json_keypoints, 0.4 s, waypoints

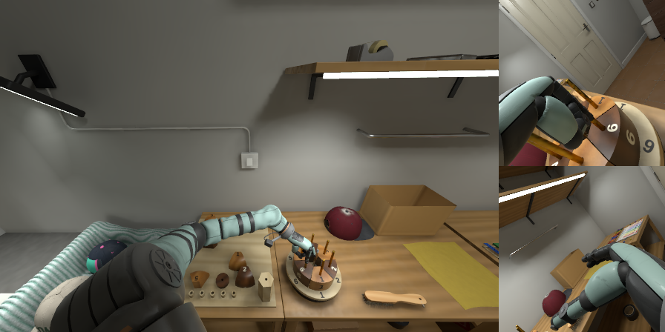R 319 -274 1076, 49 87 -2, 87 -49 6, 81, tips 13 -10 103, 18 89 104, 3 90 105. L 460 191 941, 4 -35 -94, -36 87 -34, 0, tips 18 -37 68, 15 -38 104, 5 -36 63. Base. Head 46 28. Camera 62 65 1538, 60 64 -48, 72 -69 -1
{"right": {"points": [259.8, -378.4, 1077.8, 275.1, -249.3, 1072.4, 362.6, -298.6, 1078.7], "thumb": [12.6, -10.4, 103.3], "index": [17.8, 89.0, 104.3], "middle": [3.4, 89.7, 105.3]}, "left": {"points": [456.0, 232.4, 1053.0, 456.8, 199.5, 937.1, 464.1, 182.1, 943.9], "thumb": [18.2, -36.6, 67.6], "index": [15.0, -37.7, 103.7], "middle": [5.4, -36.3, 62.6]}, "base": [0.0, 0.0, 0.000], "head": [0.809, 0.489]}

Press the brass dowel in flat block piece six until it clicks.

{"right": {"points": [259.6, -378.6, 1078.0, 274.8, -249.5, 1072.6, 362.3, -298.7, 1078.8], "thumb": [12.6, -10.3, 103.3]}, "left": {"points": [455.5, 232.0, 1037.2, 456.6, 200.5, 920.9, 464.0, 182.6, 927.7], "thumb": [18.1, -36.9, 67.6], "index": [13.9, -40.7, 104.5], "middle": [5.4, -36.2, 62.5]}, "base": [-0.2, 0.1, 0.001], "head": [0.808, 0.488]}
